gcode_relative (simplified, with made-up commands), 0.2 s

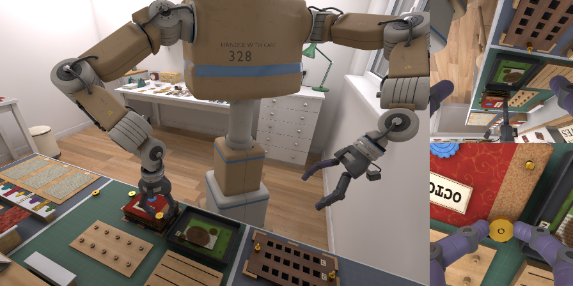R 257 -370 61, 1 0 -100, 34 94 0, 19, tips 0 -19 146, 0 17 146. L 413 35 195, -21 -53 -82, 93 -37 0, 95, tips 0 56 146, 0 -55 147. Base. Camera 735 -343 560, -84 26 -48, 29 96 1

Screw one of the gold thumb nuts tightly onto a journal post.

T1 G91 G1 X1.0 Y-0.2 Z-0.1 A0.1 B0.0 C-5.1 S4.1
T2 G91 G1 X0.0 Y0.0 Z0.0 A0.0 B0.0 C0.0 S95.1
